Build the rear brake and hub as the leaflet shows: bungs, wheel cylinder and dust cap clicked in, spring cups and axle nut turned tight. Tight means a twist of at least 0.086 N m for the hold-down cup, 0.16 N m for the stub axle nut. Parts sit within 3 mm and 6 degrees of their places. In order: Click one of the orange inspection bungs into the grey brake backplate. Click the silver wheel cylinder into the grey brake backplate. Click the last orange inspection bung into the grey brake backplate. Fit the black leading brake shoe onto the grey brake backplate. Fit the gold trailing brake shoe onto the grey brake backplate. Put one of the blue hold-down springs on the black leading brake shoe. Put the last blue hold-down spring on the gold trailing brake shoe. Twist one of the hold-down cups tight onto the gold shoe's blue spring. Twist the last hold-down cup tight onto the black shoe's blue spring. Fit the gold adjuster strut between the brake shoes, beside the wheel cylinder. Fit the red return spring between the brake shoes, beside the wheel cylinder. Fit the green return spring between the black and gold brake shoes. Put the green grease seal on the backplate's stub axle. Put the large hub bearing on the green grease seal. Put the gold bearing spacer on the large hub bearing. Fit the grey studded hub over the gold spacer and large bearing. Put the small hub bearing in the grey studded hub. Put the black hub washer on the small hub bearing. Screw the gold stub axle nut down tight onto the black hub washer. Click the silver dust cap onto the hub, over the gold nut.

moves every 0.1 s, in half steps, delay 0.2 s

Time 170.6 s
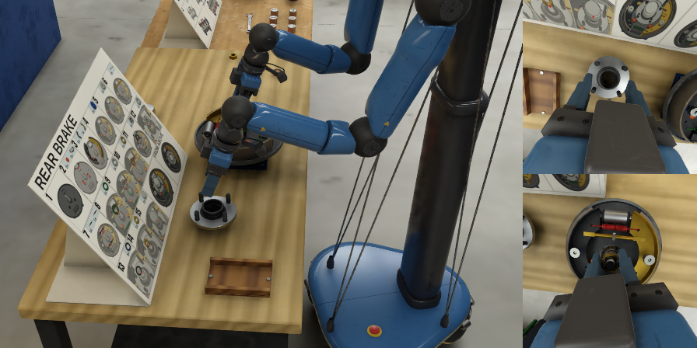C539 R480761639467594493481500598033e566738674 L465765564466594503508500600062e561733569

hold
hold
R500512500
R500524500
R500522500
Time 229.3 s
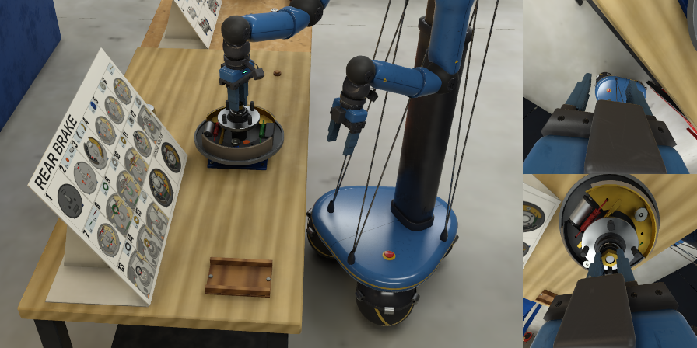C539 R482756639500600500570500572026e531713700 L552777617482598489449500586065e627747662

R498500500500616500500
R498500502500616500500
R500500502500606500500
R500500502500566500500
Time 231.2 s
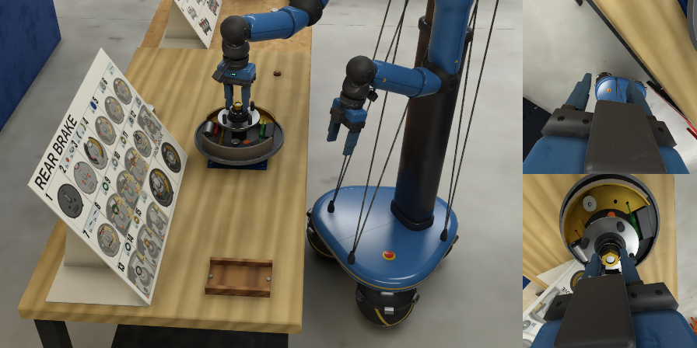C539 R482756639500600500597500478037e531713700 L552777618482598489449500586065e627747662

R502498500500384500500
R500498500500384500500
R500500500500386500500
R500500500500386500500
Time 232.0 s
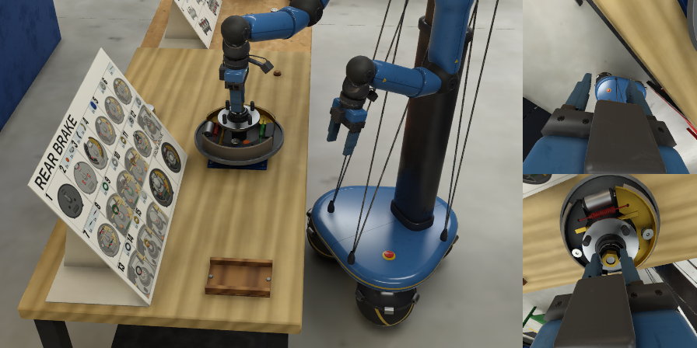C539 R482756639500600500505500600037e531713700 L552777618482598489449500586065e627747662

R500498500500386500500
R500500500500384500500
R502500500500384500500
R502498500500386500500
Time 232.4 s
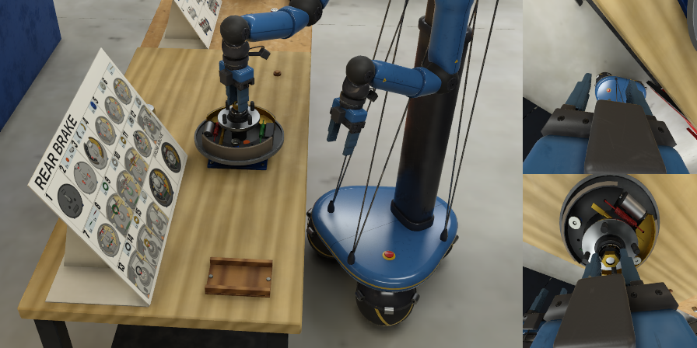C539 R482756639500600500427500569037e531713700 L552777618482598489449500586065e627747662

R500500502500386500500
R500500500500386500500
R500498500500384500500
R500498500500384500500
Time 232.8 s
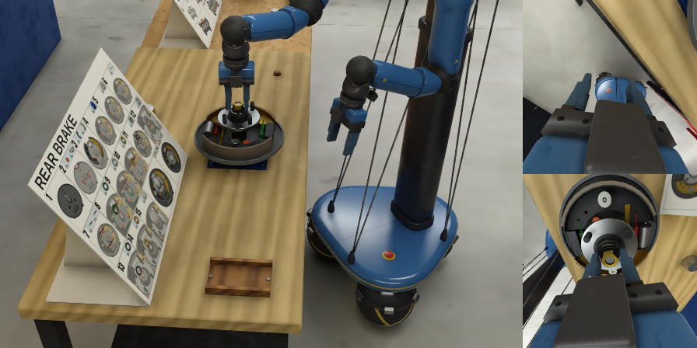C539 R482757639500600500401500489037e531713700 L552777618482598489449500586065e627747662

R500500500500386500500
R500500500500386500500
R500498500498386500500
R500498500498394500500
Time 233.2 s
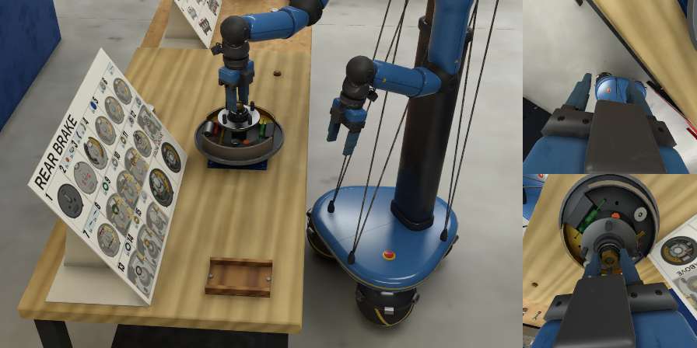C539 R482756639500600501445501416037e531713700 L552777618482598489449500586065e627747662

R502500502500432500500
hold
R500500500
hold
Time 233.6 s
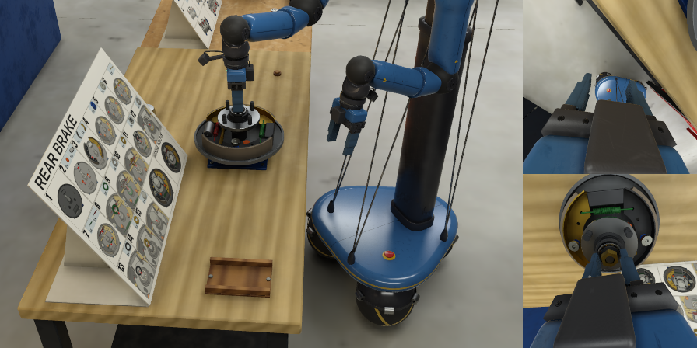C539 R482756639500600500504500400037e531713700 L552777618482598489449500586065e627747662

R500498500500500500463
hold
hold
R500500500
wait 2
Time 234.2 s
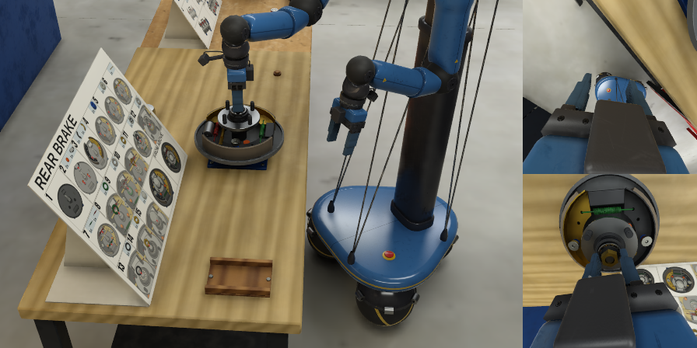C539 R482756639500600500504500400031e531713700 L552777618482598489449500586065e627747662

hold
hold
R500500500500548500500
R500500500500598502500
R500500498500614502500
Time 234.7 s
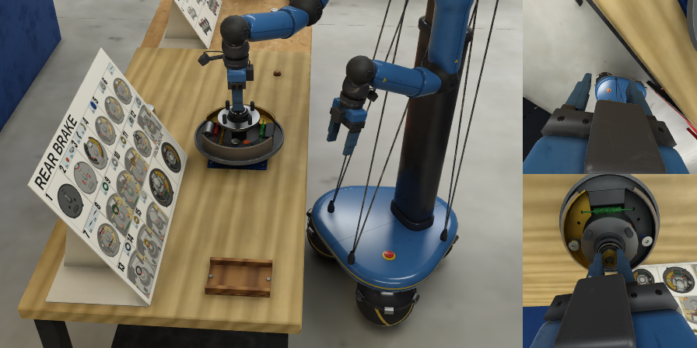C539 R482756639500600500500500400026e531713700 L552777618482598489449500586065e627747662

R500500498500614500500
R500500498500614500500
R500500498500614500500
R500500498500614500500
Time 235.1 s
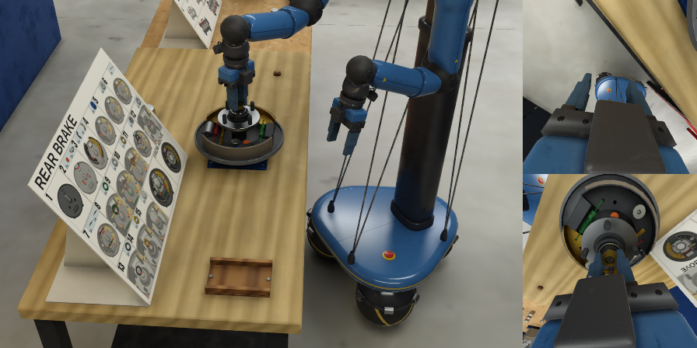C539 R482756639500600500424500435026e531713700 L552776618482598489449500586065e627747662

R500500498500614500500
R498500498500616500500
R498500498500616500500
R498500498500616500500
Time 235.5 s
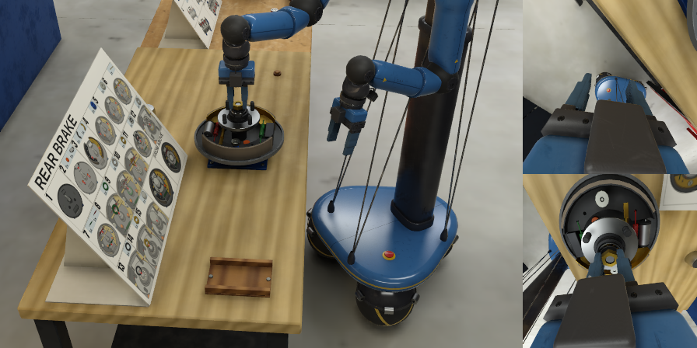C539 R482756639500600500401500516026e531713701 L552776618482598489449500586065e627747662

R498500498500614500500
R498500498500614500500
R498500498500616500500
R498500498500616500500
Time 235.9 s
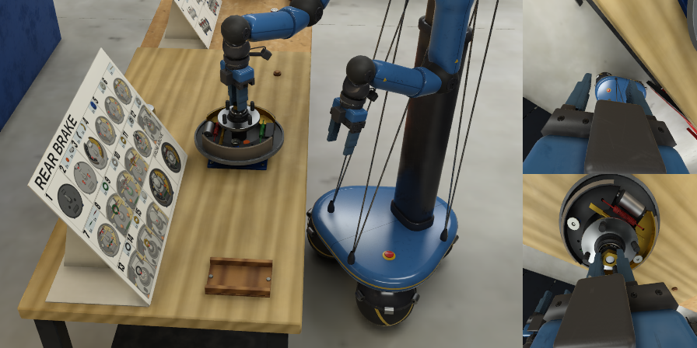C539 R482756639500600500449500586026e531713701 L552776618482598489449500586065e627747662

R498500500500614500500
R498500500500614500500
R498500500500614500500
R498500500500616500500
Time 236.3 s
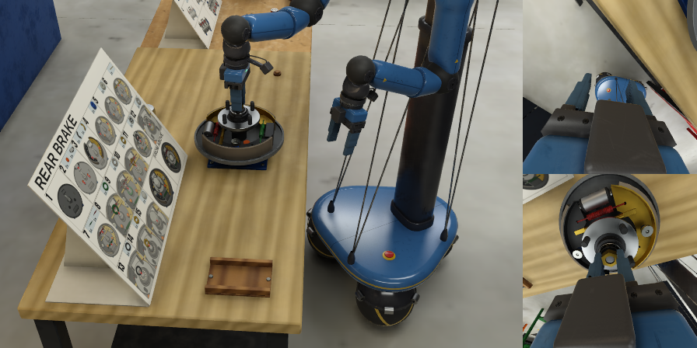C539 R482757639500600500533500595026e531713700 L552776618482598489449500586065e627747662

R498500500500616500500
R498500500500616500500
R498500500500614500500
R498500500500614500500
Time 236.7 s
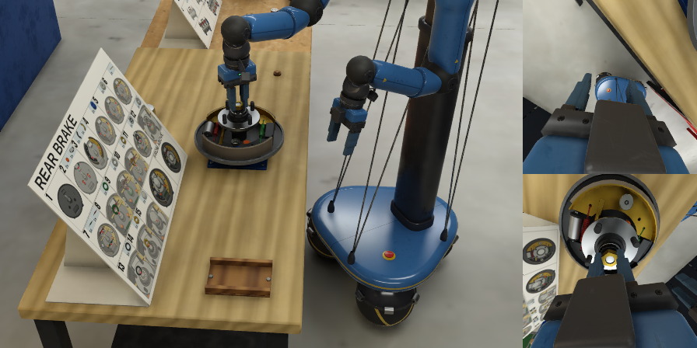C539 R482757639500600500594500535026e531713700 L552776618482598489449500586065e627747662

R500500500500608500500
R500500500500566500500
R500500500500524500500
hold
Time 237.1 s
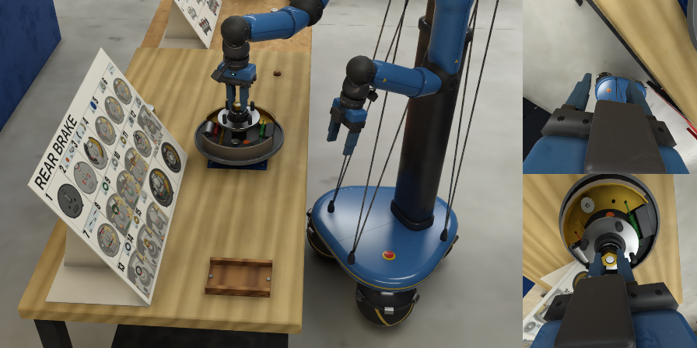C539 R482757639500600500590500457026e531713700 L552777618482598489449500586065e627747662

hold
R500500500500498500511
hold
hold
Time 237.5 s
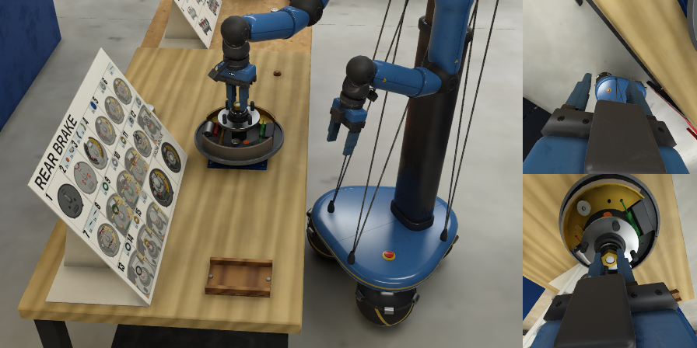C539 R482757639500600500588500453026e531713700 L552777618482598489449500586065e627747662

hold
hold
hold
hold
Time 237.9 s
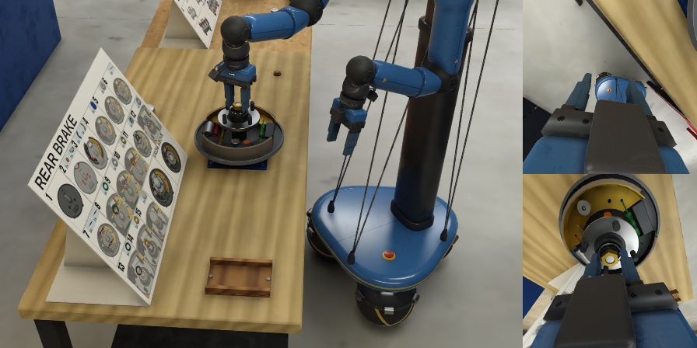C539 R482757639500600500589500454037e531713700 L552777618482598489449500586065e627747662

hold
R500500500500452500500
R500500500500404500500
R500498500500388500500
R500498500500386500500
R500500502500384500500
